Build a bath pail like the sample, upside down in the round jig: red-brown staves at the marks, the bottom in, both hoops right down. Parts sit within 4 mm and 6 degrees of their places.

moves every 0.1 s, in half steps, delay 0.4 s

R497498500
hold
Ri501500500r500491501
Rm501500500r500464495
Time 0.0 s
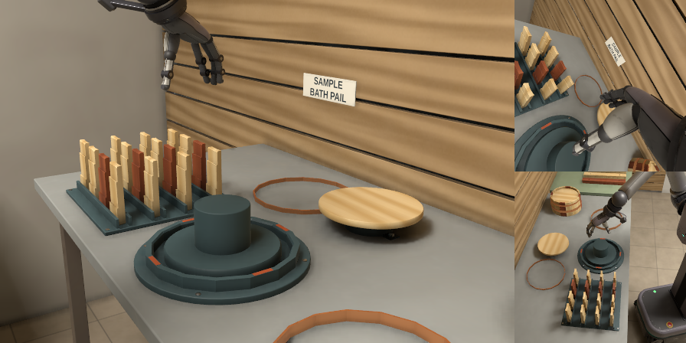C517 R470528466500600500562500578081t513490603i518589604m503590605r489590602e438451382

Ri502500500m502500500r502446473
Rr502456456
Rr502480460
Rr501497478
hold
Rr500500497
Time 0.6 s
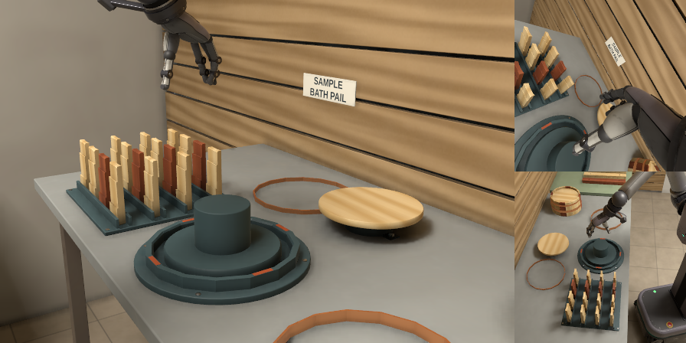C517 R470528466500600500562500578081t513490603i519589604m505590605r490543588e438451382

R498496499
R498486499e500486500
R500478500e500478500
R499480502e499478502
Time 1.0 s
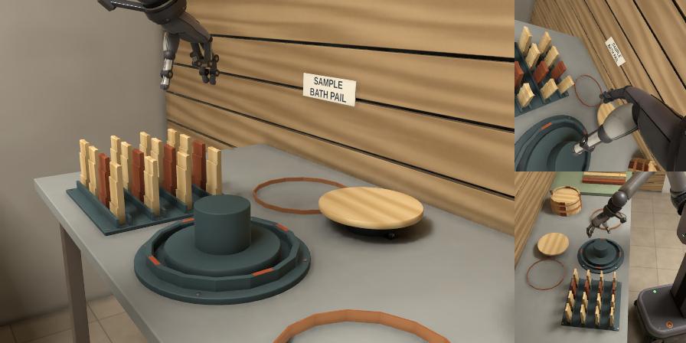C517 R470528466500600500562500578081t513489603i520589604m505590605r492534556e438451382

R497490500
hold
hold
hold
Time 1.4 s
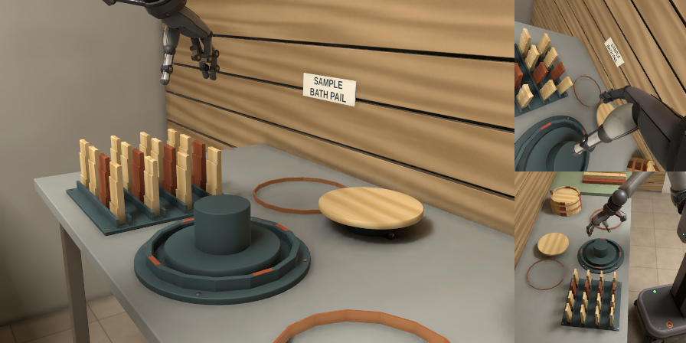C517 R470525466500600500562500578081t513489603i520589604m505590605r491534555e438448382

B503502501
B510507505
B521514510
B532521515
R500504513 B541527520
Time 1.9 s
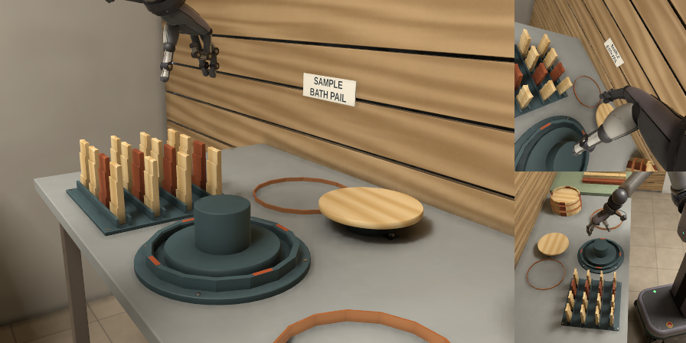C517 R470525466500600500562500578081t513489603i520589604m505590605r491534555e438448383

B546531523
B550533525
B551534525
B550534524
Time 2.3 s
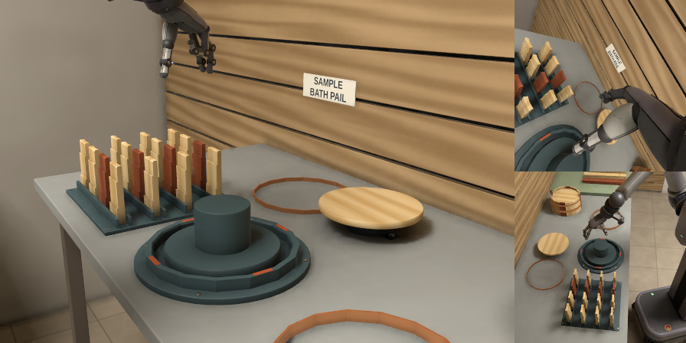C517 R467524481500600500559500580081t513489603i520589604m505590605r491534555e438448401

B546532523
B540527520
B532521516
B522514511
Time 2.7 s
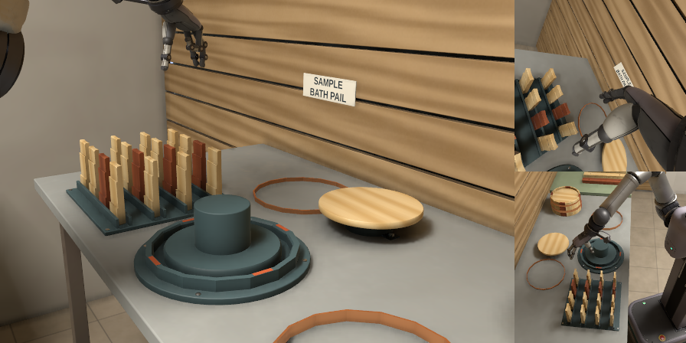C517 R461525515500600500553500585081t513489603i520589604m505590605r491534555e437448432

B511507506
hold
hold
hold
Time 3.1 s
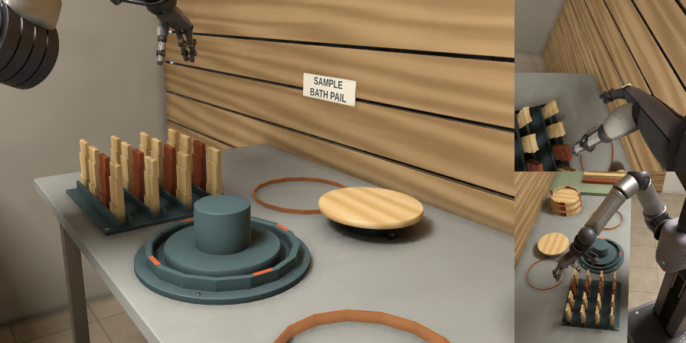C517 R453525541500600500548500588081t513489603i520589604m505590605r491534555e435448453

hold
hold
hold
hold
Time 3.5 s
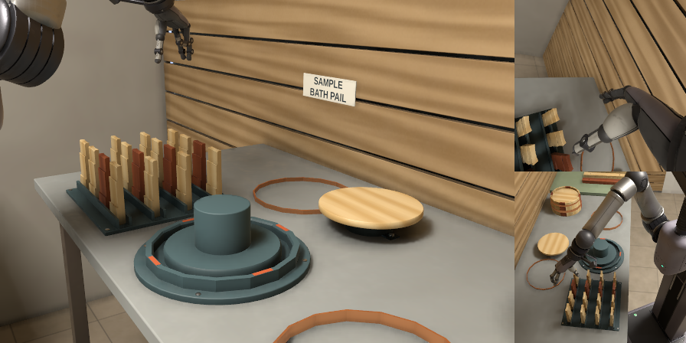C517 R452524541500600500548500588081t513489603i520589604m505590605r491534555e435448454

hold
R497500500
R493504502501500506500
R485514506500502513500
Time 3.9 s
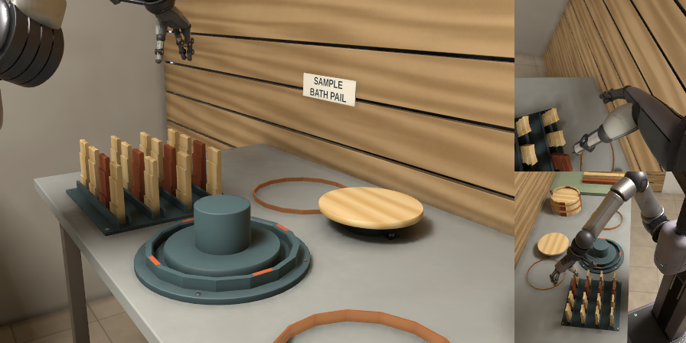C517 R452525542500600500548500588081t513489603i520589604m505590605r491534555e435448454

R475522508498504524500e541518510
R467532512498508534500e560528512
R460536514499512546500e577538513
R459538516497516554500e590550513
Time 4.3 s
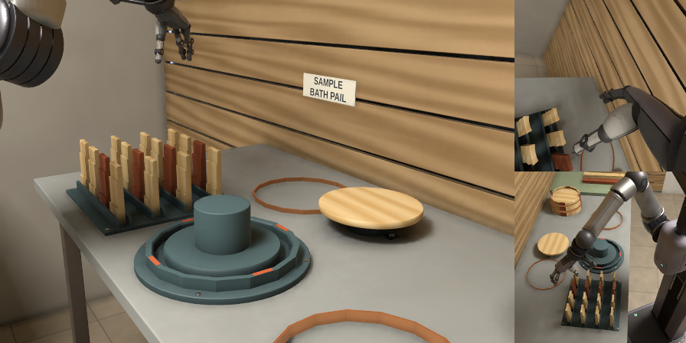C517 R452525542498600500548501588081t513489603i520589604m505590605r491534555e436448454

R461534517497520564500e601564509
R472530516497528572500e609580505
R490524515494534577500e615596494
R517520511493542582500e615612482
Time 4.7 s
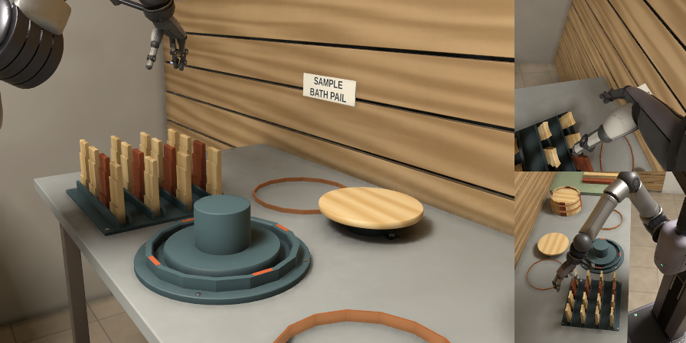C517 R445531544476597500551513585081t513489603i520589604m505590605r491534555e448454457

R547518505491550585500e612624466
R585522493488558585500e602632446
R622528479487566584500e590636429
R655540457483572582500e574630408
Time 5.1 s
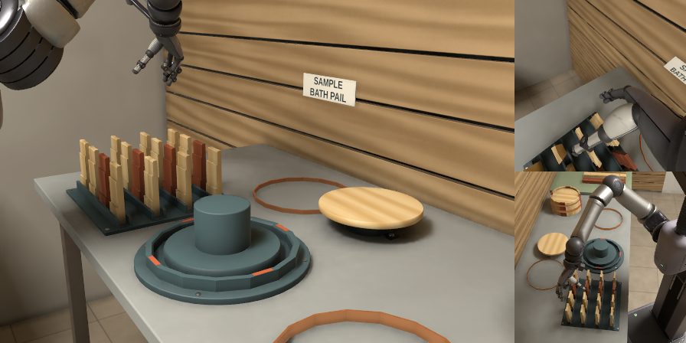C517 R440535547438578504554538575081t513489603i520589604m505590605r491534555e467470456

R684552430482578577500e558624390
R705562398479580571500e540612376
R717568366478582562500e523592365
R718568334477584554500
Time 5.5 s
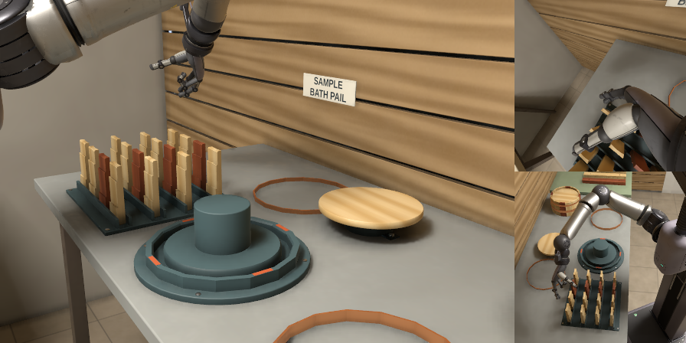C517 R455539547412539528548570552081t513489603i520589604m505590605r491534555e484493446

R706560306477582548500
R688546287476578540500
R666530280478574531500
R642512281478568524500
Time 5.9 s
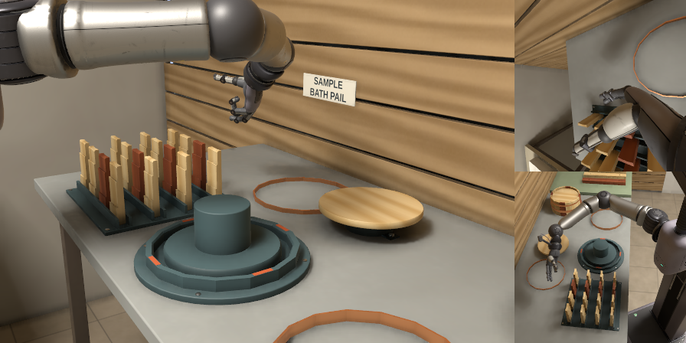C517 R492549530426510566531593521081t513489603i520589604m505590605r491534555e489510423

R616494291479560517500e462500400
R593478310481552511500
R573468335484544507500
R553464366486536504500
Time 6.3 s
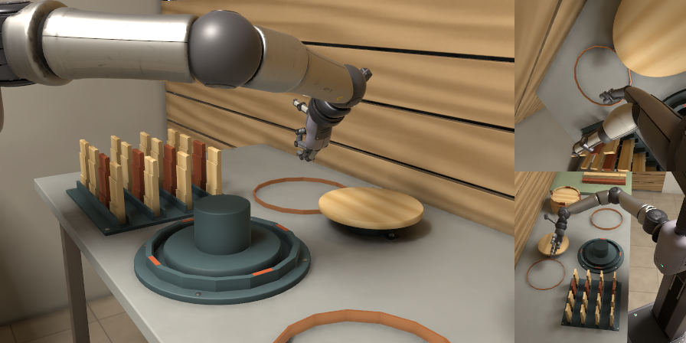C517 R527556494463507593512599497081t513489603i520589604m505590605r491534555e485512401

R538466398488528503500
R525472430492520501500
R513482462
R504490485
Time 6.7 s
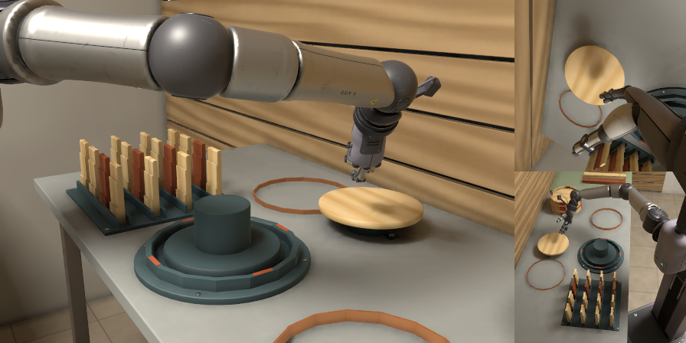C517 R544553462492516598502599484081t513489603i520589604m505590605r491534555e479512387

Re501476498
hold
hold
hold
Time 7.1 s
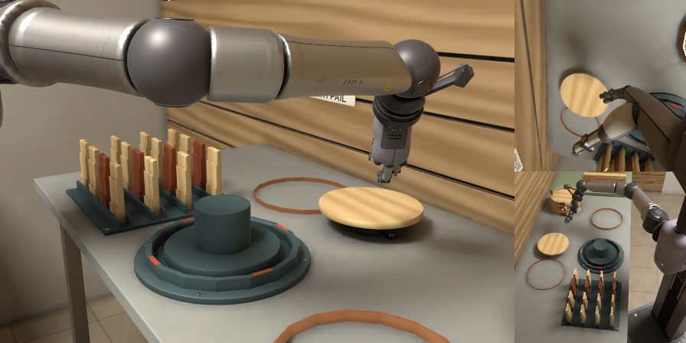C517 R549549449503520598499598480081t513489603i520589604m505590605r491534555e477512384

hold
R497498503
R496496505
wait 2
Re501476498
Re501476498
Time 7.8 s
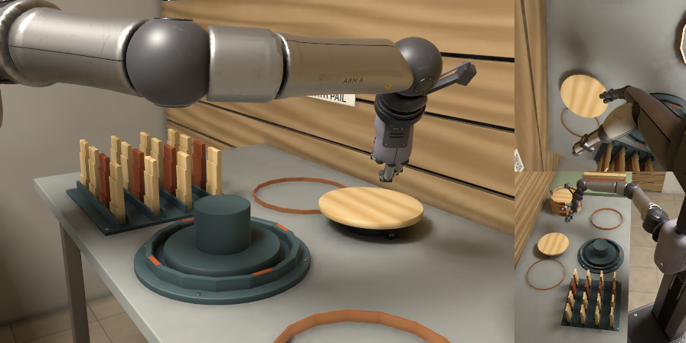C517 R549549450503520598499598480081t513489603i520589604m505590605r491534555e477512384

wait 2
R498522499t500502501i500496501m500498500
R498550499t500511501i500487501m500489500
R498582499t500511501i500486501m500488500
R498604499t500513500i500489500m500488500
R500614497t500511500i500490500m500488500
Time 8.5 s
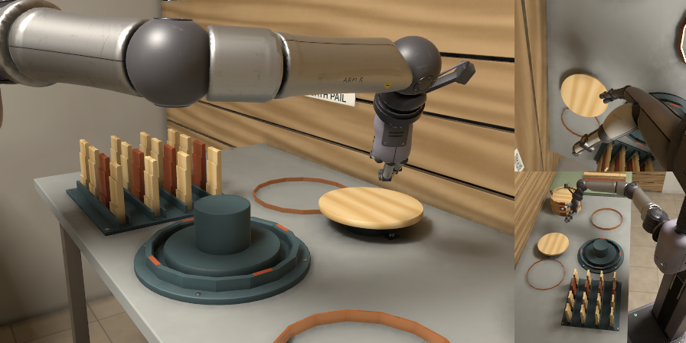C517 R549549450503520598499598480081t513489603i520589604m505590605r491534555e477512384

R500610497t500512500i500491500m500488500
R500590497t500513499m500494499
R500568497t500503500i500498500m500498500
R498548499t500510499i500495499m500494499
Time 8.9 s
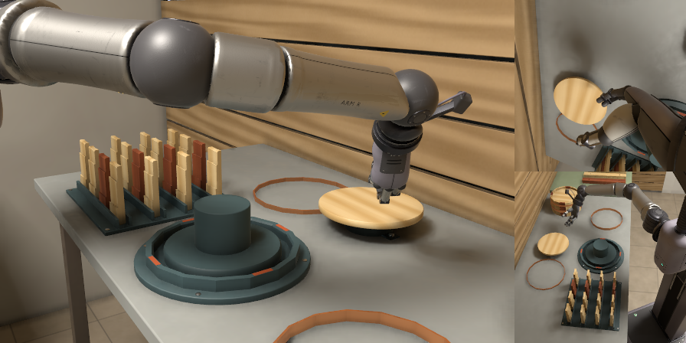C517 R549564450503520598499598480059t513503604i520574606m505576605r491534555e478513387

R498534499t502523494i499487497m500486497r500500498
R498528499t500505500i500497500m500498500r501500500
R498526499t500492501i500504501m500504501r500500501
Rt499485503m500507502
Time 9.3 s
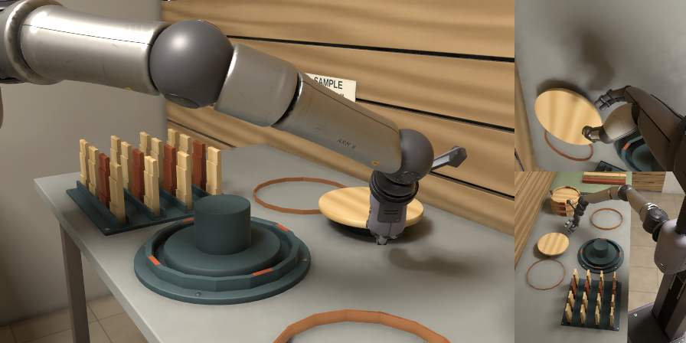C517 R549579449503520598499598480041t513514604i520566606m505568605r491534555e482514393

R499506502
hold
hold
hold
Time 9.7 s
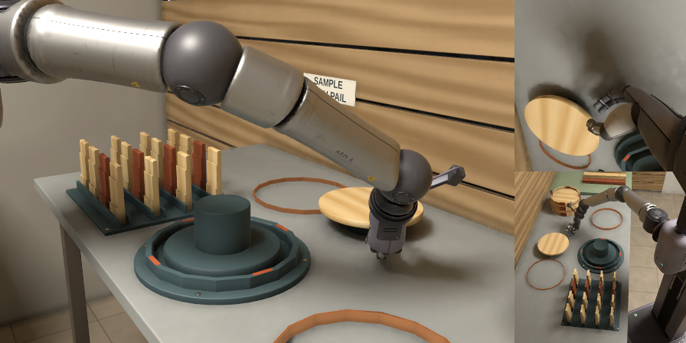C517 R550585449503520598499598480032t513519604i520563605m505564605r492534555e484514397

R497498516t500506500i500495500m500496500
R498498532498502499500m500495500
R498498547t500506500i500495500m500495500
R499498556t500505500i500494500m500495500
R500500554t500505500i500494500m500495500
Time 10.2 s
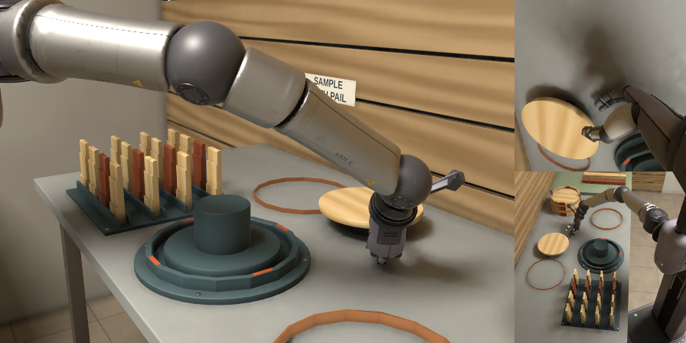C517 R550585449503520598499598480039t513513605i520565606m505565605r491534556e484514398

R499502546t500505500i500494500m500495500
R499502530t500505500i500494500m500495500
R497502516t500505500i500494500m500495500
Rt500505500i500494500m500495500
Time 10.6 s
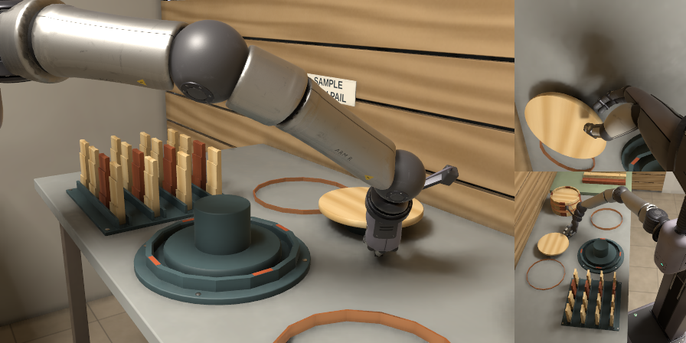C517 R550586457504521598499598479025t513520605i520558606m505559605r491534556e485514401

R497500503t500505500i500499500m500495500
Rt500505500m500495500
Rt500500499i500501499
Rt502518493i498487496m500492496r500500499
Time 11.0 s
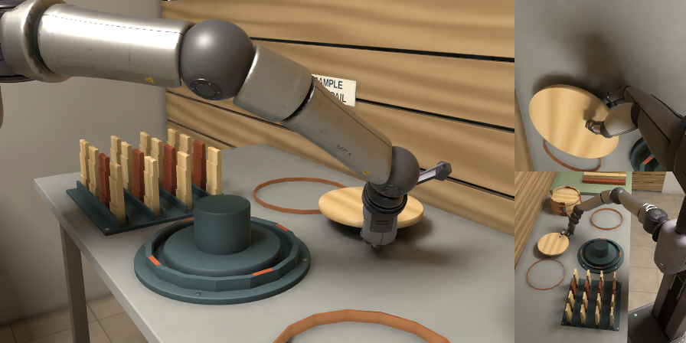C517 R550586462504521598499598479013t513526605i520551606m505553605r491534556e486514404

R497498500503500500500t504534481i497479491m499483490r500500497
R497494500510500500500t507544469i495474487m498478485
R498490499520500501500
R498482499527500498500t508541471r500500498
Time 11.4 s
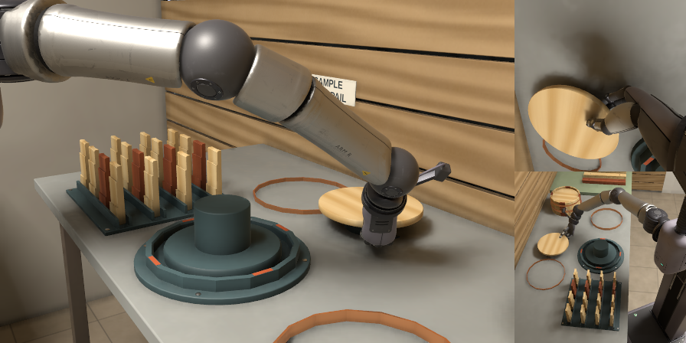C517 R550587462504521598499598479010t513528605i520551606m505550606r491534556e486514404

R498476499532500498500r500500498
R498464499530500498500t507542470i495477488m498480487r500500498
R496456499525498497500
R490444497517492498500t508543469r500500498
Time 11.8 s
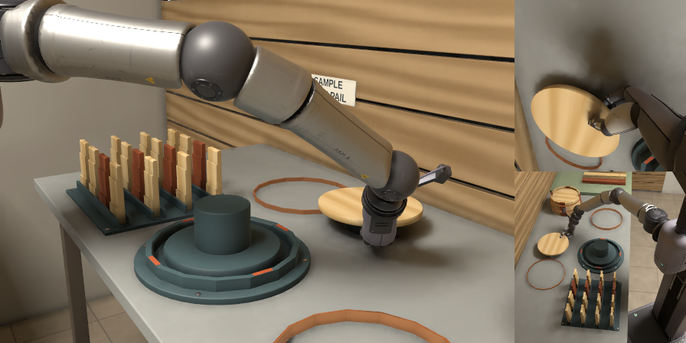C517 R550586462504514599499599486005t513530604i520548605m505549605r492534553e486515404

R479438491508484499500
R456436475503474500500
R429442461502464501500i495478488r500501498
R405456449502460501500
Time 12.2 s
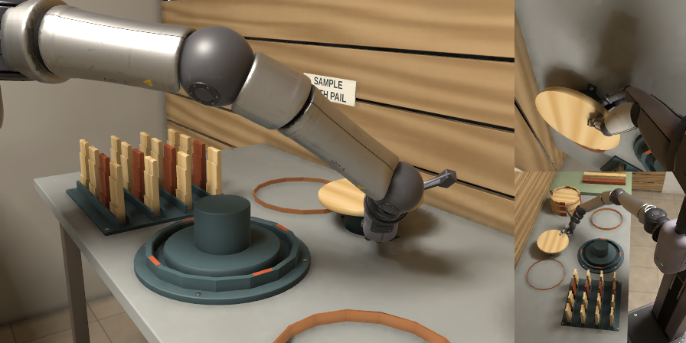C517 R550579462504497600500600503005t512529604i520547605m506548604r492534551e485515402

R394468443500458500500
R388482441500456500500
R388490441500456500500m498481488r500501499
R388496441502456501500e462494452
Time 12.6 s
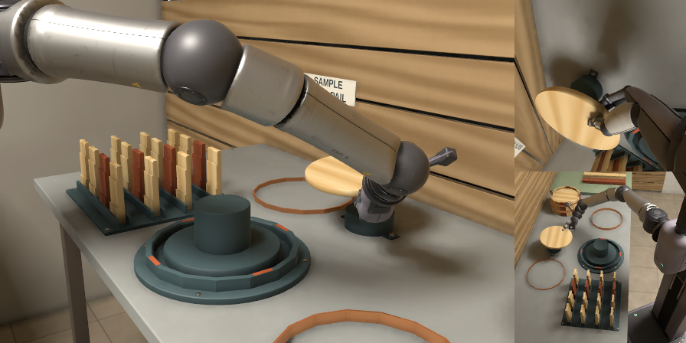C517 R541569457487495599499600505005t512530604i520547605m506548604r491534548e480514390

R388498441502456501500
R390498442502456501500
R394500446500458500500
R411506457500466500500
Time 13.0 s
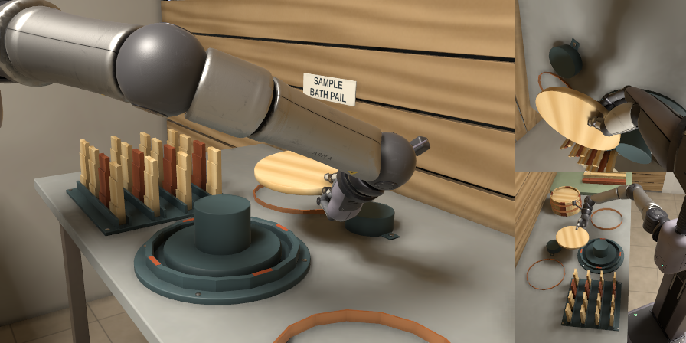C517 R522566446463495593498600504005t512530604i520547605m506548604r491535547e472514378

R434512467500474500500
R461510482502484501500
R482506493
hold
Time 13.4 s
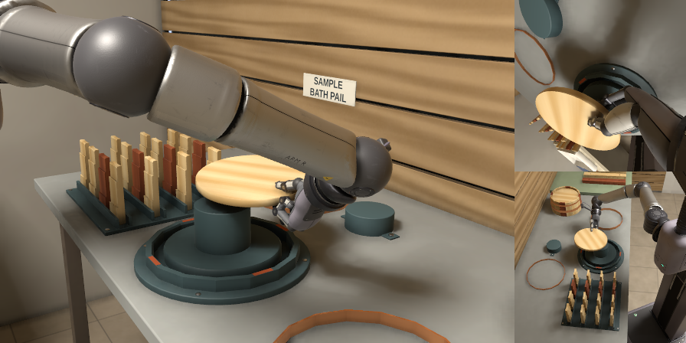C517 R503566436441495581497600504005t512530604i520547605m506548604r491536547e465512371

hold
hold
R501504506495500496500t508541472i495479489m498482490
R501508508492500494500t507535479i496482491m499486492r500501500
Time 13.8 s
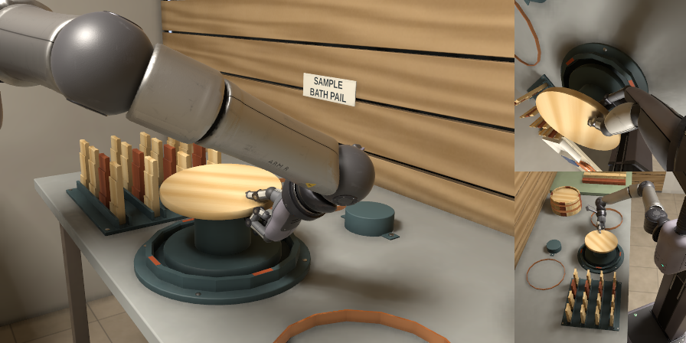C517 R496568432434495575497600504005t512530604i520547605m506548604r491536547e464512370

R501512508t506529486i497486494m499489495r500501499
R499512504495500496500t504523490i497489496m500493497
R499510502498500499500t503520492i498491496m503496498
R499506502t501518494i498491497m501496499
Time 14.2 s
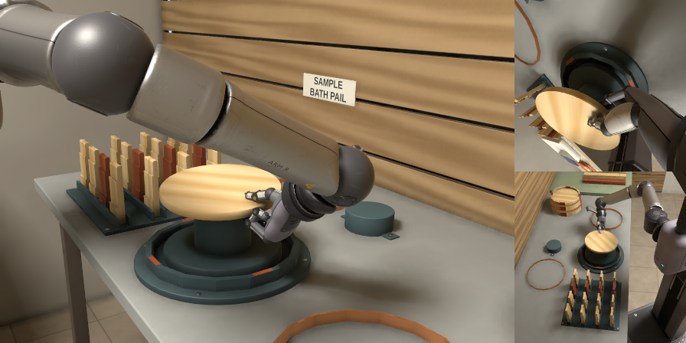C517 R496569432434497575498600503005t513530604i520547605m506548604r491536547e464511370

R499504502t501516495i498492497m500496499r500500501
Rt501514495m500496499
Ri498492497
Rt500513495i499493497m500497498
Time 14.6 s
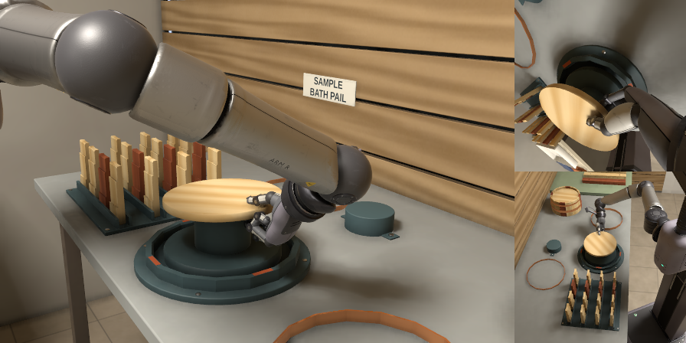C517 R496571433434500575500600500007t514529605i520548605m505549605r491537546e464511371

Rt500512496m500497499
hold
R494498498t500511496
R492498494i498493498
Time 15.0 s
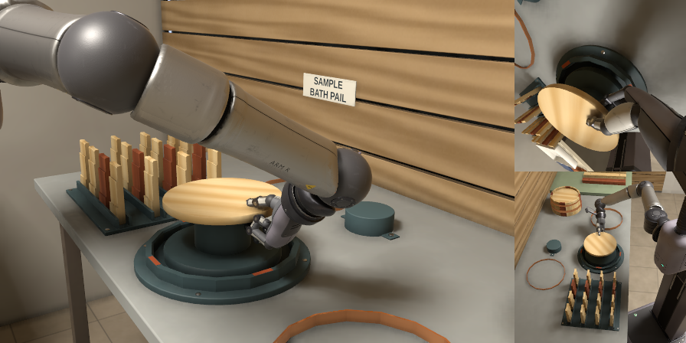C517 R496572433434500575500600500007t514529605i520548606m505549605r491537547e465512371

R492498494m500497499
Ri499494498
hold
hold
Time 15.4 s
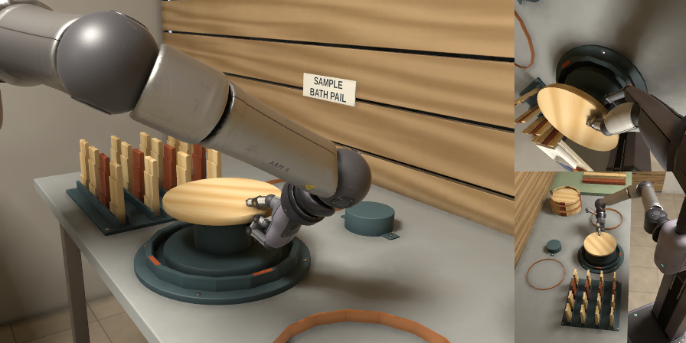C517 R496572432434500575500600500008t514528605i520548605m505549605r491537547e464511371

Rt500508497i499495498m500498499
Rt500503500i499498500m500499500
Rt500499500i500501500m500501500
Rt500498500i500502500m500502500
Rt500497500i500503500m500504500
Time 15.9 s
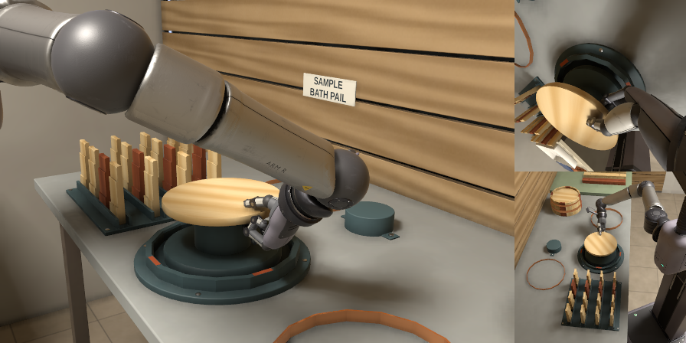C517 R496572432434500575500600500008t514528604i520548605m506549605r491537547e464511370

Rt500496500i500504500m500505500
Rt500496500i500507500m500505500r500498503
Rt499497500i500505500r500499504
Rr500499504
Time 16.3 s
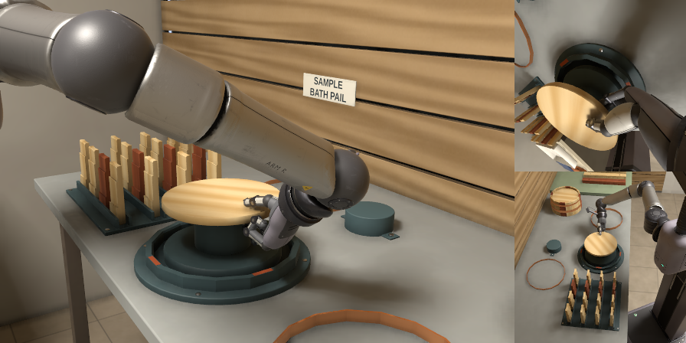C517 R495572432434500575500600500013t514526605i520551606m506552605r491537547e464511370

Rr500499505
R498498499
R509498489r500499504
R519500477
